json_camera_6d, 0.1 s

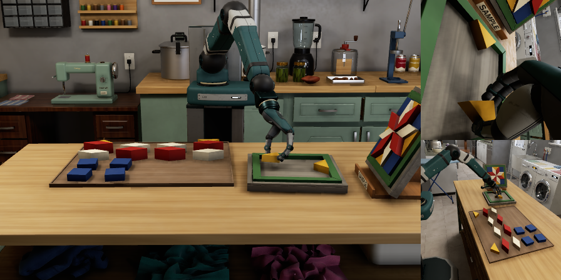R 195 45 1464, -31 94 -10, 75 18 -64, 31, tips 16 24 124, 24 69 125, 6 71 125. Base. Camera 506, -1 -96 -27
{"arm": {"position": [0.195, 0.045, 1.464], "rotation": [0.589, 0.275, 0.760, 0.746, 0.177, -0.642], "gripper": 0.031, "thumb": [0.016, 0.024, 0.124], "index": [0.024, 0.069, 0.125], "middle": [0.006, 0.071, 0.125]}, "base": [0.000, 0.000, 0.000]}

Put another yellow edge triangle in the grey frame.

{"arm": {"position": [0.197, 0.046, 1.465], "rotation": [0.588, 0.275, 0.761, 0.746, 0.180, -0.642], "gripper": 0.016, "thumb": [0.015, 0.029, 0.124], "index": [0.024, 0.068, 0.125], "middle": [0.006, 0.069, 0.125]}, "base": [0.000, 0.000, 0.000]}
